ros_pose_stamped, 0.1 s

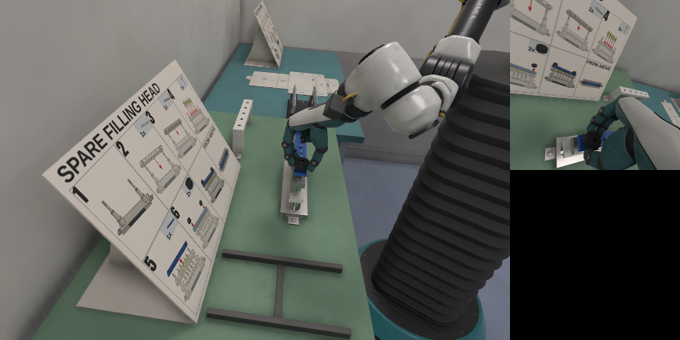R 561 -334 134, 0 2 -100, -8 -100 -2, 22, tips 12 28 124, 23 64 125, 6 65 125, -10 42 56, -22 42 51. Base. Camera 1023 -122 470, -66 -46 -59, -60 79 6
pose: {position: {x: 0.5612, y: -0.3339, z: 0.1342}, orientation: {x: -0.999, y: 0.042, z: 0.000, w: 0.008}}
gripper: {position: 0.0219}
thumb: {thumb_x: 0.0124, thumb_y: 0.0277, thumb_z: 0.1245}
index: {index_x: 0.0235, index_y: 0.0644, index_z: 0.1255}
middle: {middle_x: 0.0055, middle_y: 0.0649, middle_z: 0.1251}
ring: {ring_x: -0.0100, ring_y: 0.0422, ring_z: 0.0561}
little: {little_x: -0.0217, little_y: 0.0415, little_z: 0.0513}
base: {forward: 0.0000, left: 0.0000, turn_left: 0.000}

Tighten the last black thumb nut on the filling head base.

pose: {position: {x: 0.5616, y: -0.3340, z: 0.1340}, orientation: {x: -0.988, y: 0.156, z: 0.005, w: 0.004}}
gripper: {position: 0.0068}
thumb: {thumb_x: 0.0177, thumb_y: 0.0427, thumb_z: 0.1205}
index: {index_x: 0.0230, index_y: 0.0578, index_z: 0.1238}
middle: {middle_x: 0.0056, middle_y: 0.0594, middle_z: 0.1234}
ring: {ring_x: -0.0101, ring_y: 0.0424, ring_z: 0.0558}
little: {little_x: -0.0210, little_y: 0.0407, little_z: 0.0521}
